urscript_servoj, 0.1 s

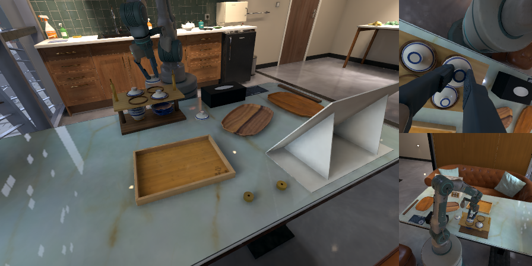R joints 54 5 124 2 68 -39, 227 -251 939, -14 26 -96, 29 94 21, 24. Torso joints 56. Base. Camera 988 -703 1187, -60 57 -56, 71 71 -3
servoj([0.9347, 0.0838, 2.1707, 0.0395, 1.1804, -0.6810])
rq_move(187)
set_torso([0.056])
set_base([0.000, 0.000, 0.0000])

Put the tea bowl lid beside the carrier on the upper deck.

servoj([0.9334, 0.0956, 2.1791, 0.0404, 1.1600, -0.6808])
rq_move(255)
set_base([0.000, 0.000, -0.0003])
